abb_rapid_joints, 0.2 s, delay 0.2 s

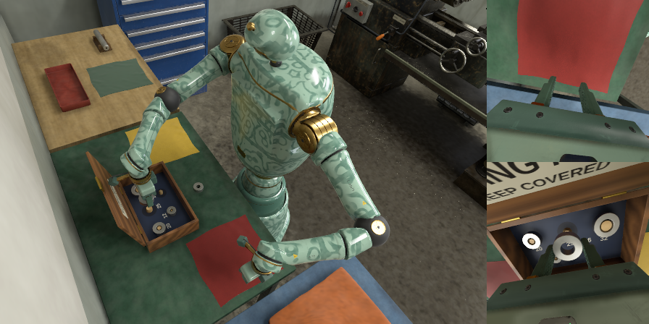R joints 76 -1 -74 56 101 -112 88, 549 7 97, -2 0 -100, 2 -100 0, 51. L joints 5 75 -11 111 109 -95 -39, 362 417 80, 0 -18 -98, -100 -1 0, 45. Torso joints 334. Base. Camera 672 665 1077, -40 -50 -77, -84 53 10
T_ROB_R: MoveAbsJ [76.4,-0.9,-73.7,55.6,101.2,-111.9,88.4], vmax, fine, tool0;
T_ROB_R: g_MoveTo 50.7;
T_ROB_L: MoveAbsJ [4.6,75.3,-10.9,111.3,109.5,-94.9,-38.6], vmax, fine, tool0;
T_ROB_L: g_MoveTo 45.2;
Set_torso [334.4];
Set_base [0.0,0.0,0.0];

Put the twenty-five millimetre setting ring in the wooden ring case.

T_ROB_R: MoveAbsJ [76.0,-1.2,-73.9,54.8,100.0,-110.8,87.6], vmax, fine, tool0;
T_ROB_R: g_MoveTo 42.0;
T_ROB_L: MoveAbsJ [4.5,75.3,-10.8,111.3,109.5,-94.8,-38.7], vmax, fine, tool0;
Set_base [0.2,-0.1,0.0];
